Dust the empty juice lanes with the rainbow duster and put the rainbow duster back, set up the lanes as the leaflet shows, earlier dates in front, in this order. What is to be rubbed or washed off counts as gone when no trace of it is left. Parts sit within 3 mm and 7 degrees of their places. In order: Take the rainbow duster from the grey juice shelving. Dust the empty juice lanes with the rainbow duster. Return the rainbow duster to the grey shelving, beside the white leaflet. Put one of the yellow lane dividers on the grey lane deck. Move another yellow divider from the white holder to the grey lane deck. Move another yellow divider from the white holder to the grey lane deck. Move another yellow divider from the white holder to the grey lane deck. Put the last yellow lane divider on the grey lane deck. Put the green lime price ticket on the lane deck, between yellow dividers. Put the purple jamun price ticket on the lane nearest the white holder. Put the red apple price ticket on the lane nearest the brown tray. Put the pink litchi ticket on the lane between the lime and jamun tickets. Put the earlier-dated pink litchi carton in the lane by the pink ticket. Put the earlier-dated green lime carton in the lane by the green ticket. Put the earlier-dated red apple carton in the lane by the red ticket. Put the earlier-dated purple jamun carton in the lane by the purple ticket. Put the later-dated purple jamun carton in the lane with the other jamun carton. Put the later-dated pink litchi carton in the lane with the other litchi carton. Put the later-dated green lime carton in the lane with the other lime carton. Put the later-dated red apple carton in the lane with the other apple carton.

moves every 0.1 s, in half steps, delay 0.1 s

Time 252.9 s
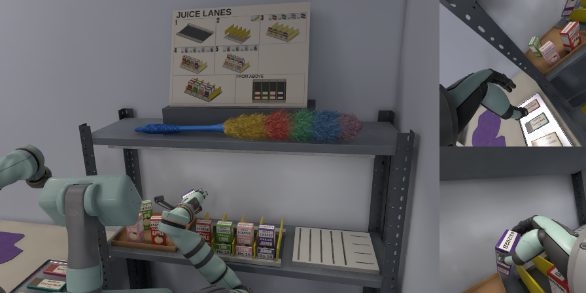C517 R471623524476533591587466535042t513510605i517565605m503566605e505675459 L377613491500600500489500401048t512491604i517430605m504430605e314597435

R569484473484534510500e450500508
R573484472482532511500
R580484472480532511500e447490511
R584486473478532512500
R586488473479530514500
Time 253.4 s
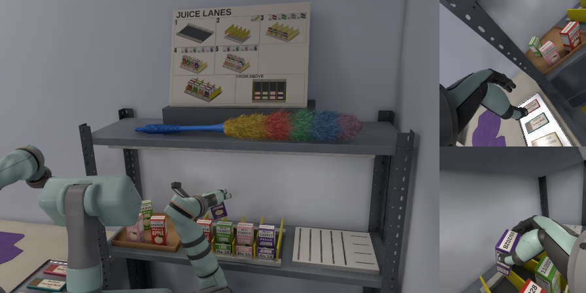C517 R492621516501546589597479510042t513511605i517565605m503566605e491675461 L377613491500600500489500401048t512491604i517430605m504430605e314597435

R588488474479528515500
R590490474477528516500
R590492474477526516500
R586496475479524515500e499460521
R577500479479522514500e502464516
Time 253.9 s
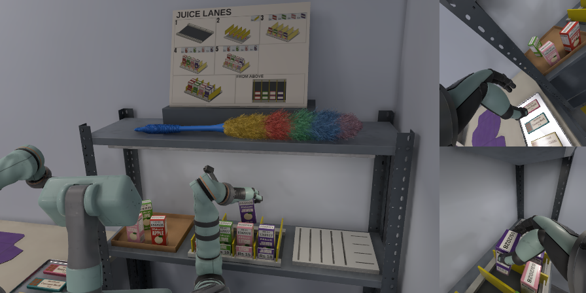C517 R518620509514565575599493488042t512511605i517565605m503566605e485665466 L377613491500600500489500401048t512491604i517430605m504430605e314597435

R558506484482516511500e503476512
R538510487486510510500e501488506
R519506493e500496502
hold
hold
